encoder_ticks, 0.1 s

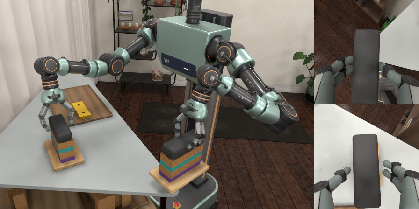R joints 63 -7 44 16 -101 20, 694 -93 948, 6 33 -94, 98 -18 0, 72, tips 0 -45 145, 12 44 146, -12 44 146. L joints 12 62 136 63 -104 129, 433 341 1005, 35 0 -94, -2 -100 -1, 51, tips 0 33 144, 12 -35 146, -12 -35 147. Torso joints 672. Base. Camera 1015 802 1546, -61 -63 -48, -74 67 5
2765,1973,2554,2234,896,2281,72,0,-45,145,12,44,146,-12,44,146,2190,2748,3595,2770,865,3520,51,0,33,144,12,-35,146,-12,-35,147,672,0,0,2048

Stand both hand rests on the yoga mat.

2754,1974,2553,2233,908,2276,73,0,-45,145,12,44,146,-12,44,146,2193,2751,3597,2774,864,3523,36,0,-6,128,12,-2,136,-12,-1,136,672,0,0,2048
